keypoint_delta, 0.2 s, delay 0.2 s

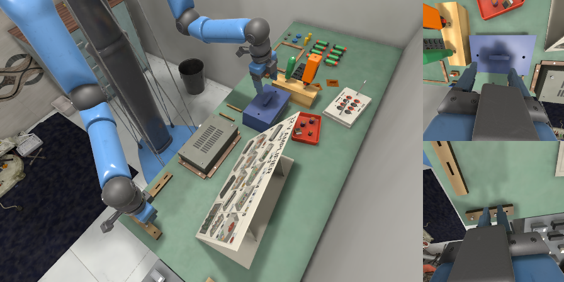R -271 717 191, 0 100 1, 81 0 -59, 18. L 156 608 649, 24 97 1, -71 18 -68, 71. Base. Camera 780, -8 83 55, 100 9 0

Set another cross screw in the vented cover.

R485527482500499499500499499 L500500500
